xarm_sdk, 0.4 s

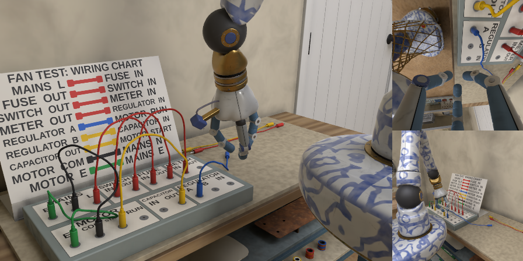R 337 142 164, 10 -30 -95, 85 -47 23, 23, tips 0 -19 146, 16 10 146, -17 9 146. Base. Camera -169 674 461, 73 -60 -34, -63 -77 0
arm.set_servo_cartesian([336.8, 141.6, 164.1, 166.2, 12.0, 58.1])
arm.set_gripper_position(136)
arm.move_thumb(0.0, -19.4, 145.8)
arm.move_index(16.2, 10.4, 145.5)
arm.move_middle(-16.8, 9.5, 145.7)
base.move(0.0, 0.0, 0.0)

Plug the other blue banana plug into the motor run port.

arm.set_servo_cartesian([357.2, 94.8, 171.6, 166.1, 12.4, 57.9])
arm.set_gripper_position(157)
arm.move_thumb(0.0, -20.5, 146.9)
arm.move_index(17.8, 10.6, 146.5)
arm.move_middle(-18.8, 10.5, 146.7)
base.move(0.2, 0.1, 0.0)
